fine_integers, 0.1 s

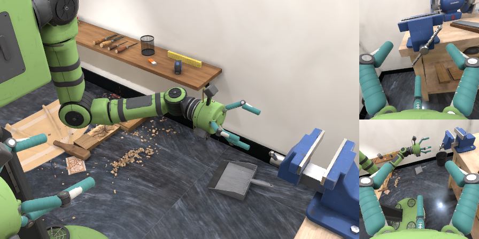R 447 -77 1162, 0 96 -27, 96 8 28, 102. L 522 383 958, 100 -3 0, -2 -95 31, 102. Camera 785 -258 1527, -47 63 -61, 80 59 -1
44716,-7681,116167,-12176,-16506,-12509,10194,52191,38269,95796,20443,3025,20311,10200

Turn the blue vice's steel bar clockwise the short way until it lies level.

44681,-7669,116180,-12163,-16504,-12509,10197,53557,38068,95275,20371,3458,20369,10200
